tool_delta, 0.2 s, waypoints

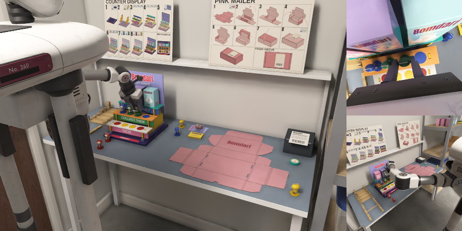R -207 587 1402, 19 90 38, 89 0 -45, 32. Base. Camera 737, -2 41 91, 100 4 0

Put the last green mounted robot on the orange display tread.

R498500508500500499498
